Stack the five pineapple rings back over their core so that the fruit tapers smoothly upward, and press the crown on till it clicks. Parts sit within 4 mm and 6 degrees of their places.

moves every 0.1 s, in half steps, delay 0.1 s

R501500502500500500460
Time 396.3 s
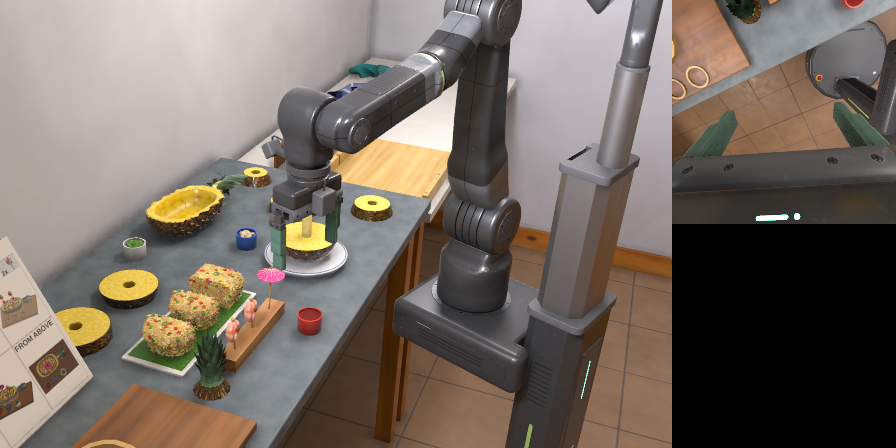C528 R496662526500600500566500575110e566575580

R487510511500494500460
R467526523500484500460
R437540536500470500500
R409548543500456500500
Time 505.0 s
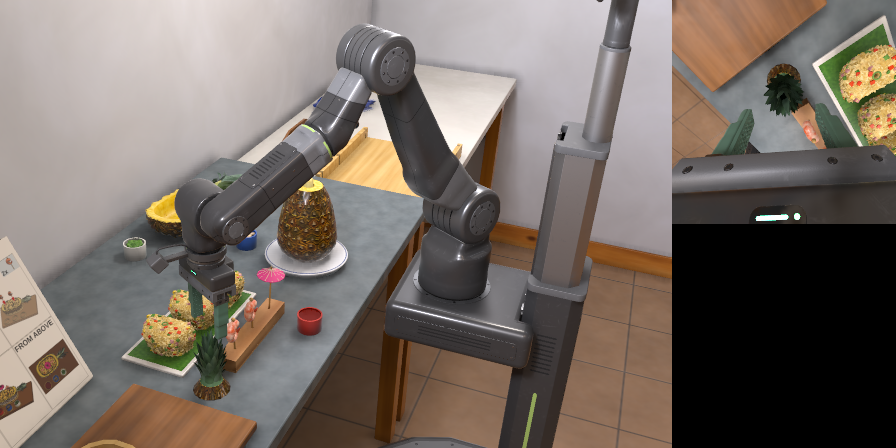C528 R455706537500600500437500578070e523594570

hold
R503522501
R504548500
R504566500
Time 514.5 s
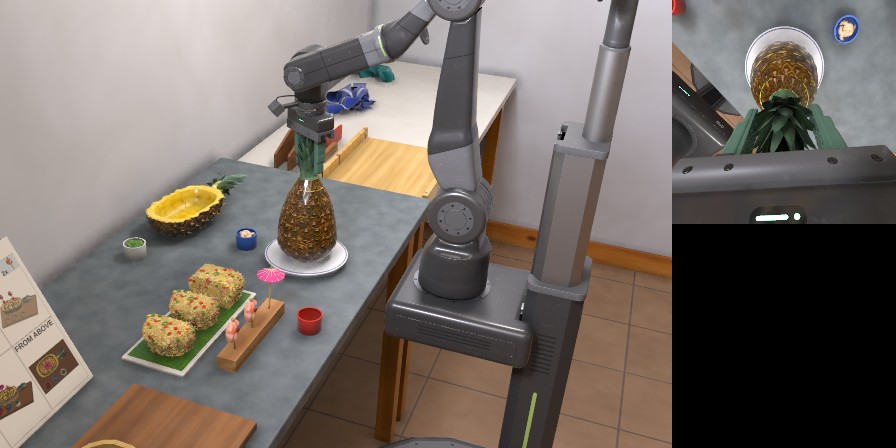C528 R495682655500600500437501578060e561573614

hold
hold
R500486500
R500462500
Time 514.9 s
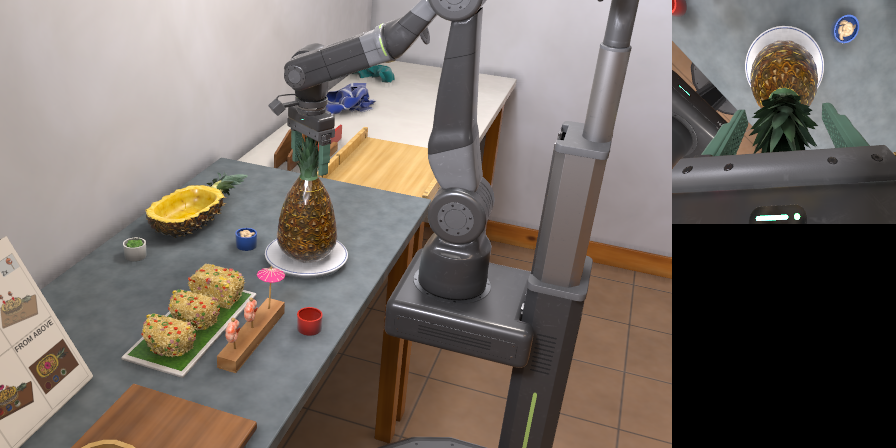C528 R495681655500600499437501578084e561573614

R502434499
R502412499
R507402496
R513404491
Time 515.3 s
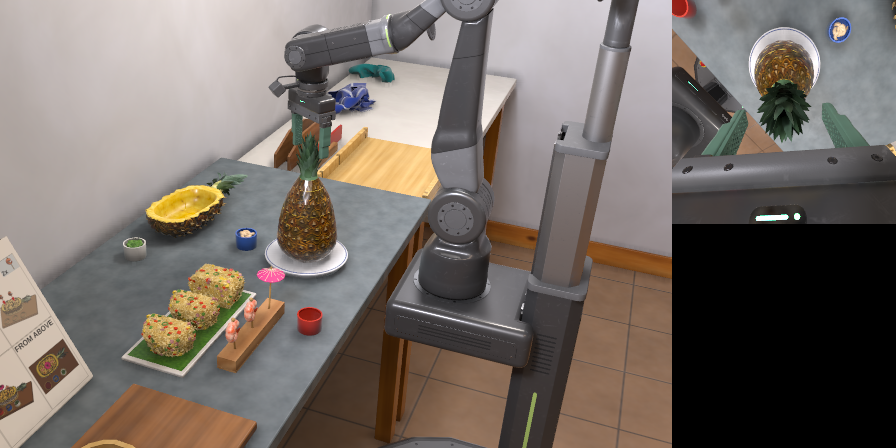C528 R495669655500600500437500578084e567572612

R533420481
R560444468
R571466463
R558478469
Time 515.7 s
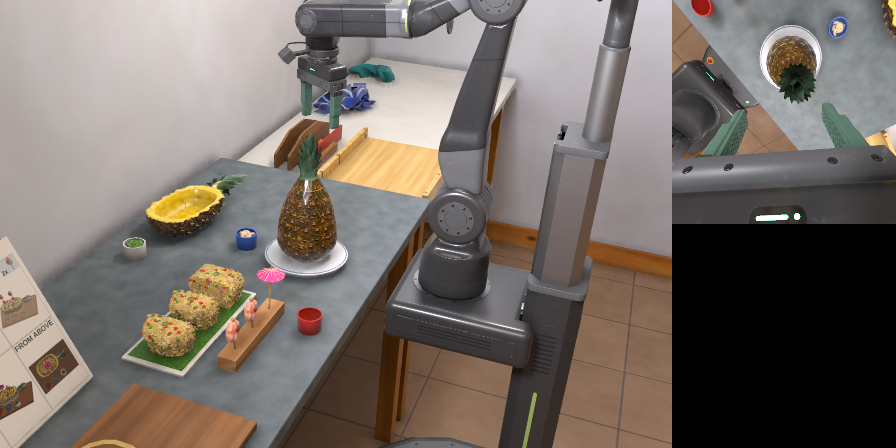C528 R502652651500600500437500578084e581572607

R533488481
R512496492
hold
hold
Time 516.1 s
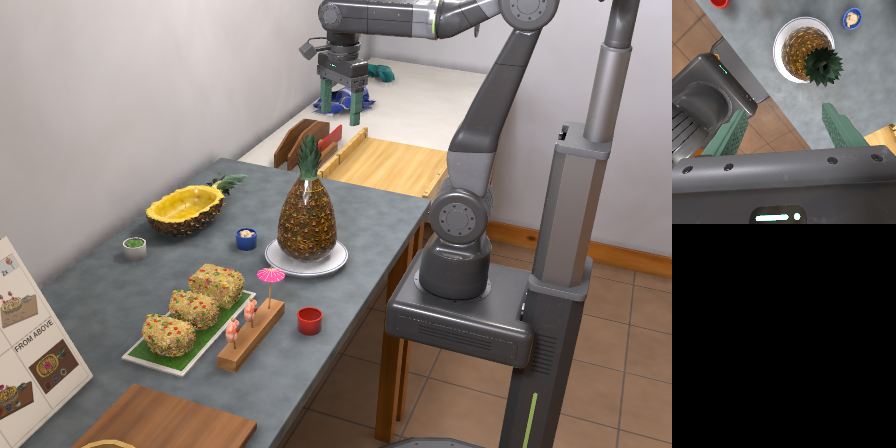C528 R511649647500600500437500578084e591574604

hold
hold
hold
hold
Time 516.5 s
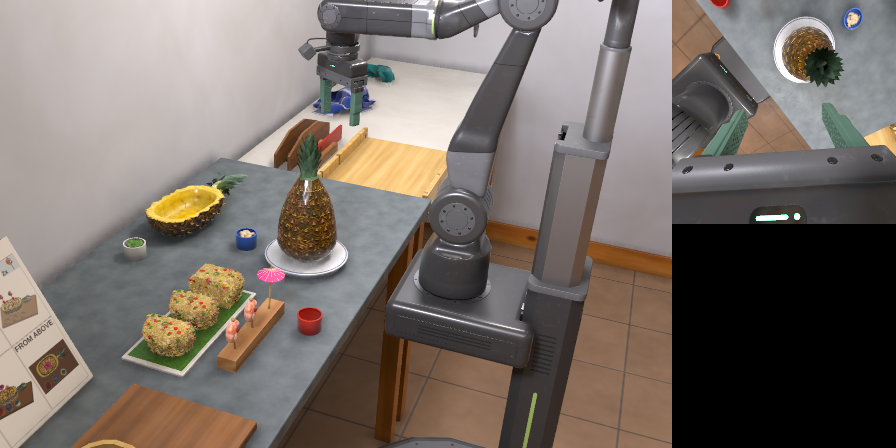C528 R510649647500600499437501578084e591574604

hold
hold
hold
hold
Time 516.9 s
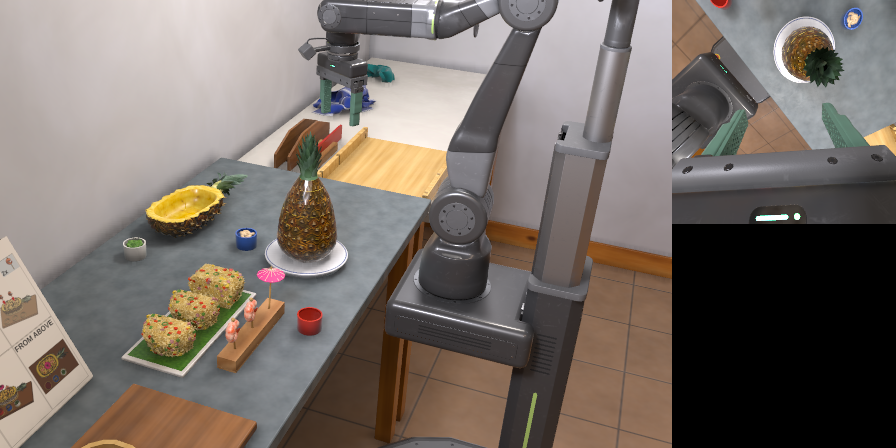C528 R510649647500600499437501578084e590574604

done
